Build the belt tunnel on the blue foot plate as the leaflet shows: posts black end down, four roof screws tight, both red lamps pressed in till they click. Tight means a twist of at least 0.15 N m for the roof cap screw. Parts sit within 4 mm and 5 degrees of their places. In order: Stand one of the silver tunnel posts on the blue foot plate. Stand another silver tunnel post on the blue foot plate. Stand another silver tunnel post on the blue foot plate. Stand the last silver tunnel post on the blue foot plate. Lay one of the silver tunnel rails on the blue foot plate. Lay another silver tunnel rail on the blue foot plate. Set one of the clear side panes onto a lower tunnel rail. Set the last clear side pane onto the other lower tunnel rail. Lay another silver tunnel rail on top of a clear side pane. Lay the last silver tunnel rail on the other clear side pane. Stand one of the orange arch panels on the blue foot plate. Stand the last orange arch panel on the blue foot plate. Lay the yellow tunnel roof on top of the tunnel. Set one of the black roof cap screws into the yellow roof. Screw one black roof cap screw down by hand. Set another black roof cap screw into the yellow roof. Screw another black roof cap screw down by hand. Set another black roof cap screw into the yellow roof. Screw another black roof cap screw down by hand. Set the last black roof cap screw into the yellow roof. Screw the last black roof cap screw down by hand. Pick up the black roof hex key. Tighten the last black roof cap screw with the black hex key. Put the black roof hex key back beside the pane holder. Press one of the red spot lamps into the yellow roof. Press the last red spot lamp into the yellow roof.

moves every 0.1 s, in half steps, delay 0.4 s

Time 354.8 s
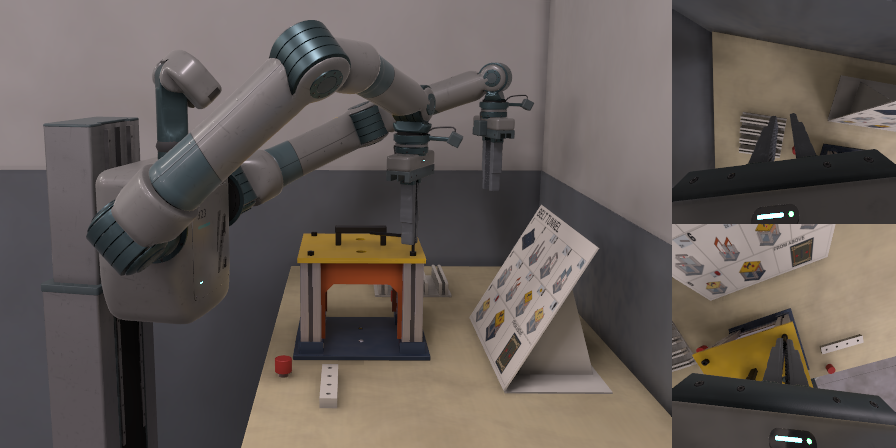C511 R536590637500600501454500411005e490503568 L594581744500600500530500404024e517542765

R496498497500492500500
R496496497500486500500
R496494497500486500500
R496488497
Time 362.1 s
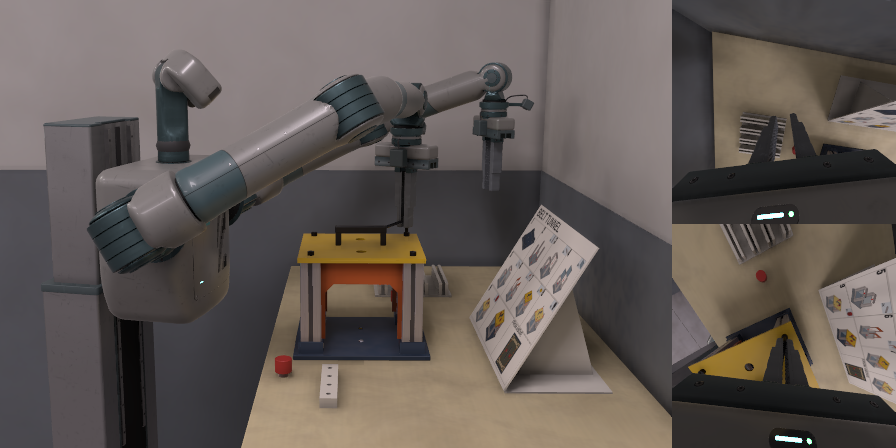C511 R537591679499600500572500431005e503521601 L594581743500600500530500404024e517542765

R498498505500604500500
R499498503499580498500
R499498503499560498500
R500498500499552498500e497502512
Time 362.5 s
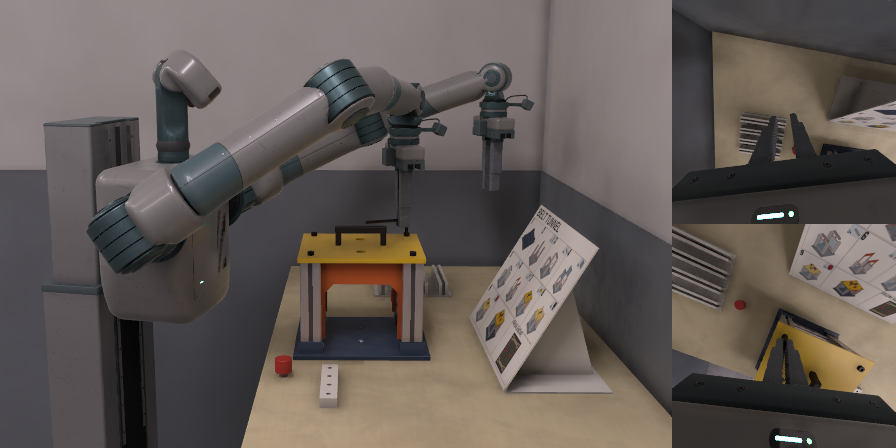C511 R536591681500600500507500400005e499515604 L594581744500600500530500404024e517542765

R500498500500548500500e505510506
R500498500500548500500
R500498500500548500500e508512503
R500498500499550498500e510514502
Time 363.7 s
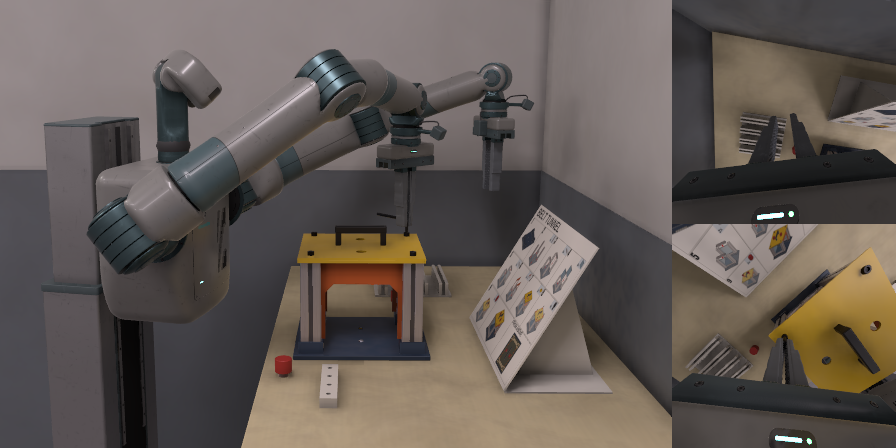C511 R537591682500600500421500439005e497513607 L595581744500600500530500404024e517542765

R496498497500492500500
R496496497500486500500
R496492497500486500500
R496488497
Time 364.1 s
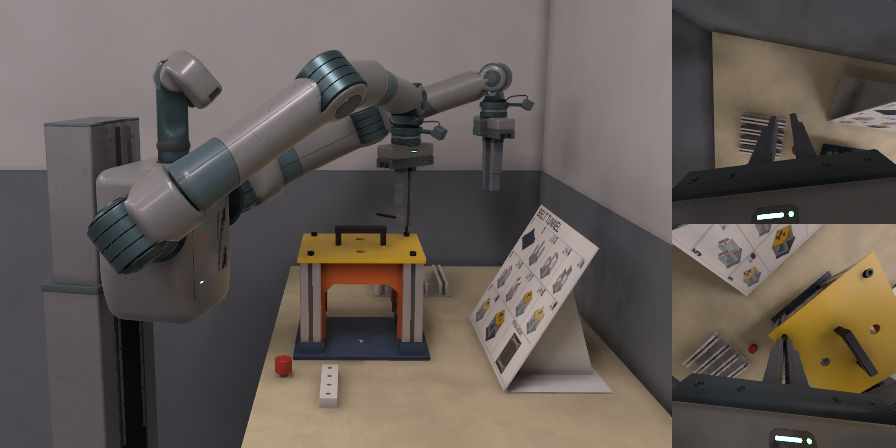C511 R537591682500600500426500433005e497513607 L595581744500600500530500404024e517542765

R496484497
R496478497
R497470499
R490464498500496500500
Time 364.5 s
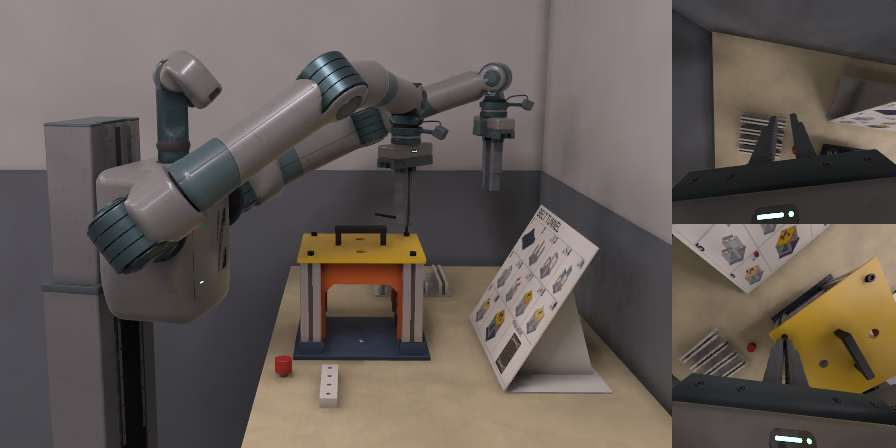C511 R537590682499600500430500428005e497514606 L595581744500600500530500404024e517542765

R463460498500480500500
R427464495499462498500
R386474493499438498500
R352486492500420500500
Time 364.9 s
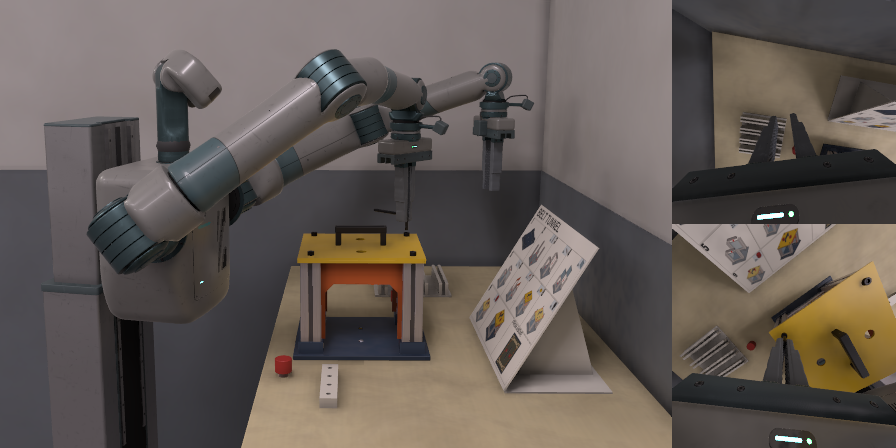C511 R537587682499600500431500428005e496512607 L595581744500600500530500404024e517542765

R334498491501408502500
R328506489501404502500
R337510490501410502500
R353512491499420503500
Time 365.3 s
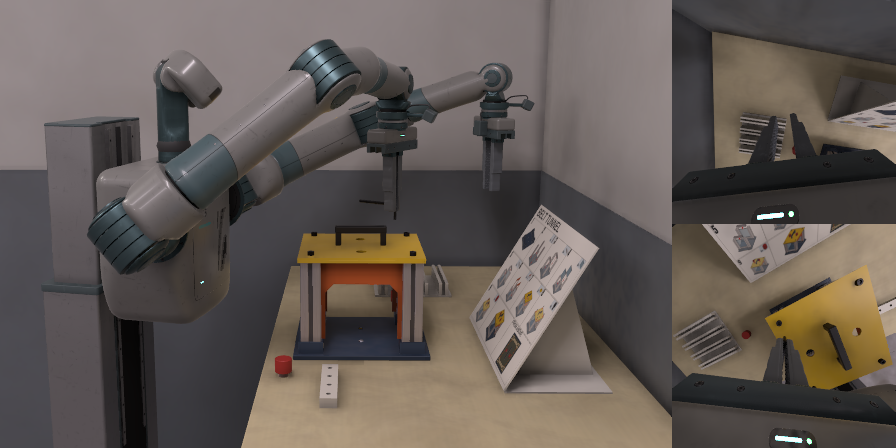C511 R525582682501600500450500413005e493506601 L595581744500600500530500404024e517541765

R386510493499438503500
R418508495499456503500
R454504498501474502500
hold
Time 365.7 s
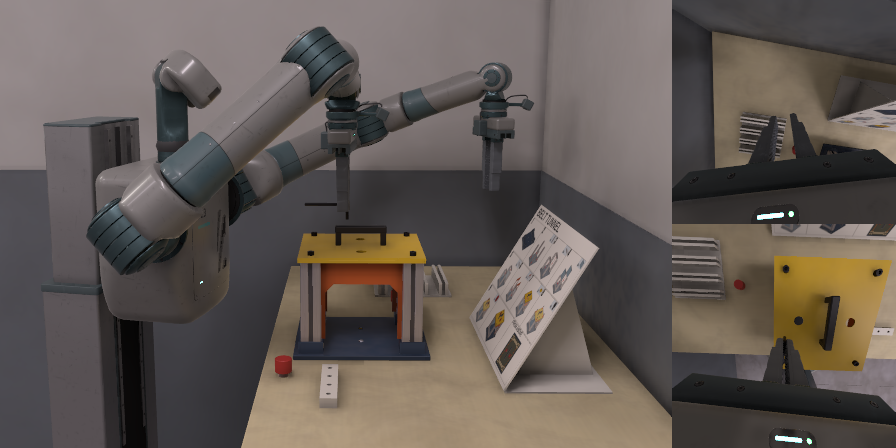C511 R501583681501600500494500400005e491504596 L594581744500600500530500404024e517542765

hold
R495498498
hold
hold
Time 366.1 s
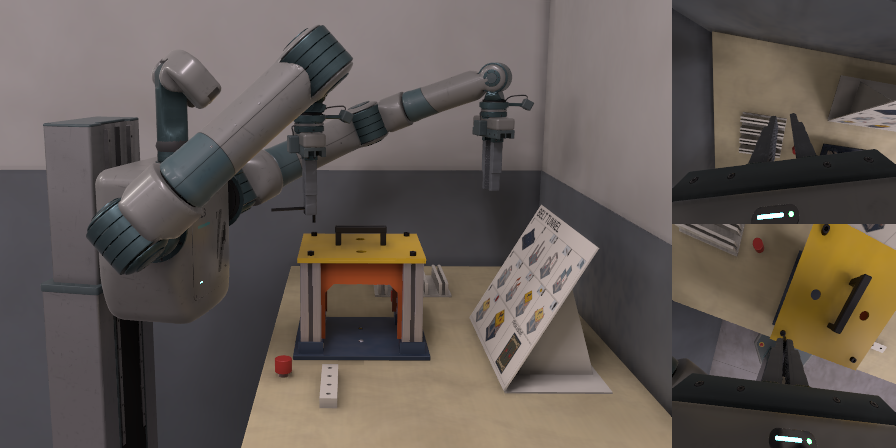C511 R485584680501600500524500403005e491504596 L595581744500600500530500404024e517542765

R497498499
hold
R498498501
hold
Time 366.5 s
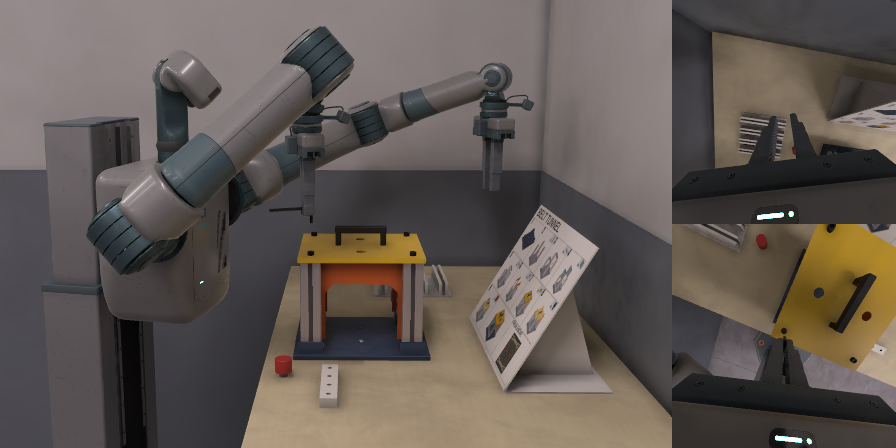C511 R485584680500600500525500403005e491504596 L595581744500600500530500404024e517542765

hold
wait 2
R499502498500508500500
R500506500500518500500
R501510502500532500500
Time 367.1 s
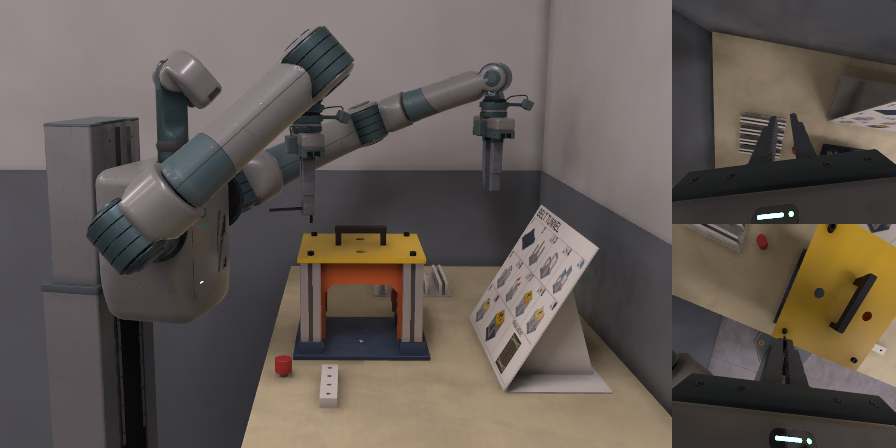C511 R485584680500600500525500403005e491504596 L595581744500600500530500404024e517542765

R502514504500542500500
R503516505500548500500
R503516505500550500500
R504514503500544500500
R503512501500534500500
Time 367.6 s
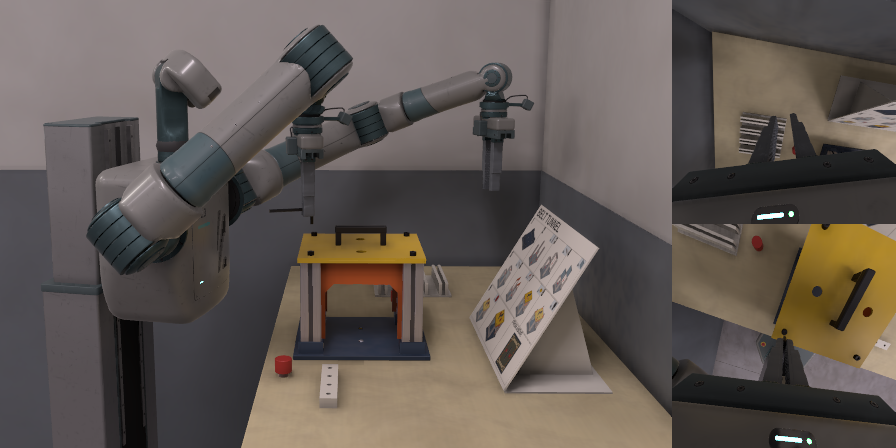C511 R485585680500600500514500401005e490502597 L595581744500600500530500404024e517542765

R500508500500520500500
R497506499
R497506499
R499504498
